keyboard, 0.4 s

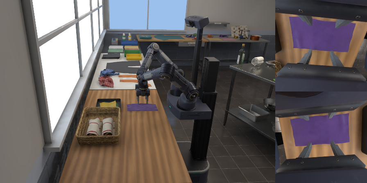R 53 833 1825, 2 98 -21, -100 0 -7, 65. L 60 832 1730, 0 100 -1, 100 0 7, 62. Base. Camera 905, 1 39 92, 100 -2 0

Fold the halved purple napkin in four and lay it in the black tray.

R> f22 s1 q1 L> d1 f23
